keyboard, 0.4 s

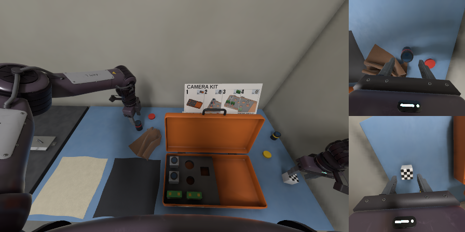R 541 580 167, 0 100 0, -97 0 26, 55. L -222 558 469, 0 100 0, 18 0 98, 66. Base. Head 0 49. Camera 661, 0 75 66, 100 0 0

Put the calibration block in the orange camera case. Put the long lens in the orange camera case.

R> f22 w1 L> d1 f29 w1 x6
